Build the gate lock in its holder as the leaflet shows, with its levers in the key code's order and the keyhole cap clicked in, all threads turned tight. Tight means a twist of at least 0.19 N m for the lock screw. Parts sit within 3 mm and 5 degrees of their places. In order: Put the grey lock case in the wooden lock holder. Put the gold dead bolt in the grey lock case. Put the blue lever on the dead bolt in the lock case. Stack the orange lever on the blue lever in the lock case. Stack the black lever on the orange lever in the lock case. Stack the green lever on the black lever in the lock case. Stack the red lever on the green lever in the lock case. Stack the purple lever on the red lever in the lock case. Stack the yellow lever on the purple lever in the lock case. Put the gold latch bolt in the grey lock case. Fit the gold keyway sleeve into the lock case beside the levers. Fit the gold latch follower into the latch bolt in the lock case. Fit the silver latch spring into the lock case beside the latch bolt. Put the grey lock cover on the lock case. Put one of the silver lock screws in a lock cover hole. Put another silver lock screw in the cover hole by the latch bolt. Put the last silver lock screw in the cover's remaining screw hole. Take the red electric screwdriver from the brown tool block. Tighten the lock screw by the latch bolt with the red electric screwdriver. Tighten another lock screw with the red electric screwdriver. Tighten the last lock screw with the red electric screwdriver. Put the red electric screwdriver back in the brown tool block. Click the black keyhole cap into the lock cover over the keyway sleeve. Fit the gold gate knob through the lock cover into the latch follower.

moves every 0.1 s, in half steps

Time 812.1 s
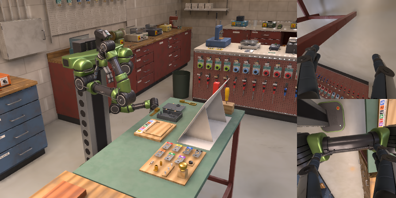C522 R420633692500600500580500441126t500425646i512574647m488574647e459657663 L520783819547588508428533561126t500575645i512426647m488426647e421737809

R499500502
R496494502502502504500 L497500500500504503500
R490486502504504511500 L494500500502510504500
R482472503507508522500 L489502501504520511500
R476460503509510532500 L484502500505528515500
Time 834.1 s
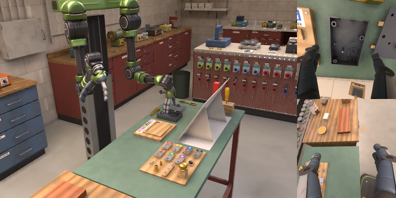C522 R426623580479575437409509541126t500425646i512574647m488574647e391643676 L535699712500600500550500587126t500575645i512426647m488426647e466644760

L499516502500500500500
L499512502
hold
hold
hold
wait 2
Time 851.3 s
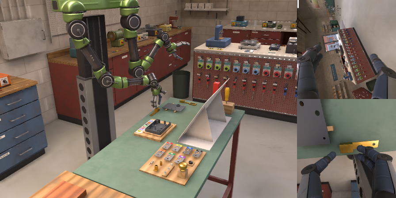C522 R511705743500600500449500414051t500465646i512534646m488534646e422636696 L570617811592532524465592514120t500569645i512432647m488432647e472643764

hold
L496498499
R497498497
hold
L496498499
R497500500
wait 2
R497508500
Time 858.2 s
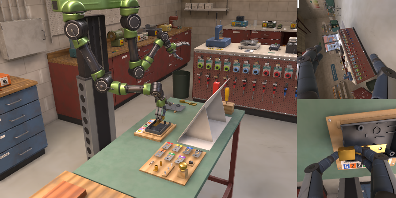C522 R517700677500600499449499414034t500475644i512526646m488526646e423637677 L570617811592532524465592514120t500569645i512432647m488432647e472643764

R497510500
R497510500
R497506500
hold
hold
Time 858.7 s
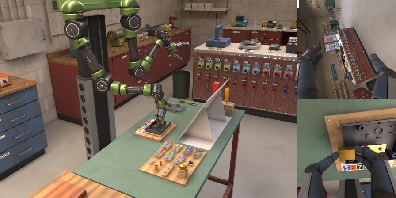C522 R517702677500600499449499414034t500475644i512526646m488526646e423637677 L570617811592532524465592514120t500569645i512432647m488432647e472643764

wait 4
R497498500497500500500
hold
hold
hold
R497500500
R497506500
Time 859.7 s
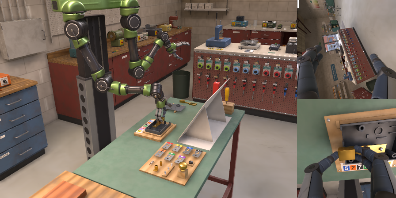C522 R517703677500600498449498414034t500475644i512526646m488526646e423637677 L570617811592532524465592514120t500569645i512432647m488432647e472643764

R497514500
R497520500
R497524500
R497526500
hold
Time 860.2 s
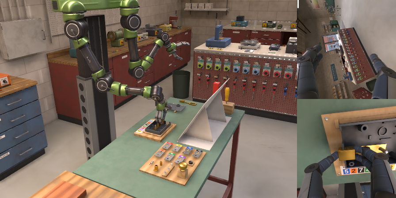C522 R517707677499600498449498414034t500475644i512526646m488526646e424636677 L570617811592532524465592514120t500569645i512432647m488432647e472643764

R497508500
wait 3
R497500500t500511497i500490497m500490497
Rt500499500i500499500m500499500
Rt500499500i500501500m500501500
Rt500498500i500503500m500503500
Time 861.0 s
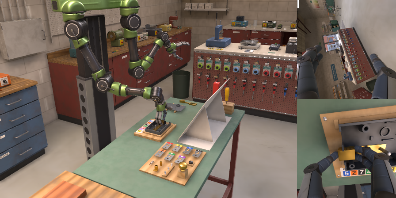C522 R517708677500600498449498414038t500472644i512528646m488528646e424636677 L570617811592532524465592514120t500569645i512432647m488432647e472643764

Rt500498500i500503500m500503500
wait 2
Rt500498500i500501500m500501500
R496488499t500498501i500501500m500501500
R497472500t500498501
R497456500
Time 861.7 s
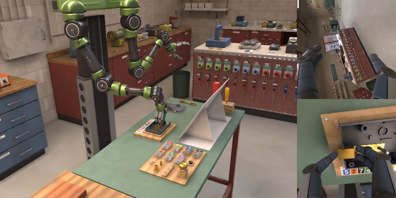C522 R517706677500600498449498414044t500469645i512530646m488530646e424636677 L570617811592532524465592514120t500569645i512432647m488432647e472643764

R497448500t500499500
R497456500
R497472500
hold
hold
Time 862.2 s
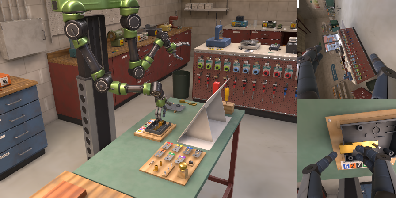C522 R517700677500600498449498414045t500468645i512530646m488530646e423637677 L570617811592532524465592514120t500569645i512432647m488432647e472643764

hold
R492484488500502500500t500496500i500505500m500505500
R486468474501504498500t500491500i500509500m500509500
R477446453501510498500
R468426437503514500500
R461410423502518501500
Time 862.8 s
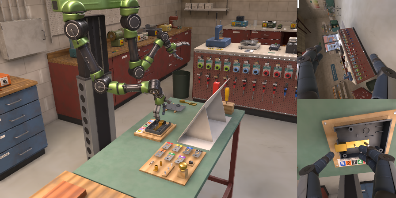C522 R514693671500600499446499416061t500460645i512538646m488538646e420638676 L570617811592532524465592514120t500569645i512432647m488432647e472643764

R458402415502518501500
R455400412500520500500
R455398412500520500500
R458400415502520501500
R459406419502518501500
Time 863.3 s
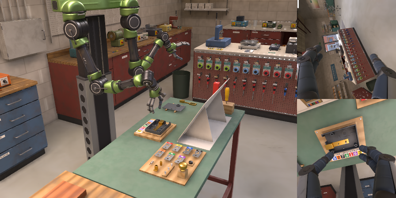C522 R506673654500600500435500424062t500459645i512539646m488539646e416639671 L570617811592532524465592514120t500569645i512432647m488432647e472643764

R467422434502514501500
R474442451500510500500
R483466471
hold
R494494495499502502500
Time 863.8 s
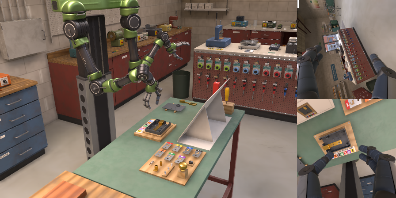C522 R502662644500600500430500429062t500459645i512539646m488539646e417638668 L570617811592532524465592514120t500569645i512432647m488432647e472643764

hold
R497498500
hold
B502499501
B509495505
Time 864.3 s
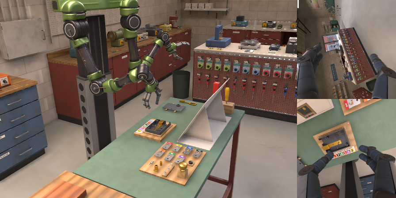C522 R502661644500600500429499429062t500459645i512539646m488539646e417638667 L570617811592532524465592514120t500569645i512432647m488432647e472643764

B518488510
B527482515
B536477519
B544473523
B550470526
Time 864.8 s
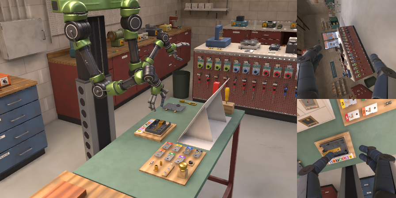C522 R511661631500600499434500425062t500459645i512539646m488539646e426638649 L569617802590532529464593512120t500569645i512432647m488432647e474643749

B553468529
B556466530
B557466530
B555467530
B552468529
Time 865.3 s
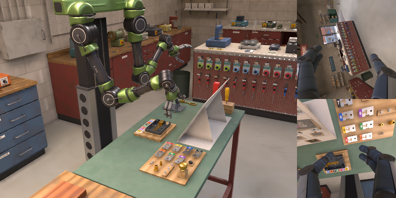C522 R530662611500600500441500419062t500459645i512539646m488539646e445638618 L571617786587532538463592508120t500569645i512432647m488432647e482643722

B548470526
B543474523
B535478519
B527483515
B518489510
